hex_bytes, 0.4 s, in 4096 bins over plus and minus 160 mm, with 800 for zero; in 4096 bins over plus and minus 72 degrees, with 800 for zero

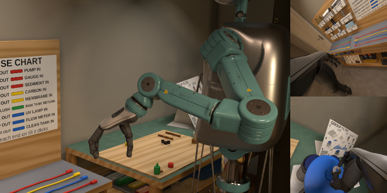R 427 429 2062, 0 100 0, -22 0 98, 12, tips 18 27 107, 18 63 109, 6 45 65. L -79 379 1006, 0 100 -1, 100 0 8, 77, tips 15 -1 124, 24 -93 126, 7 -93 126. Base. Camera 658, 1 21 98, 100 -3 0

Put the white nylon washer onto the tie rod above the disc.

7F580A821801876801FFF800800800800800800800800800800800800800800800332800800800800800800800800800800800800
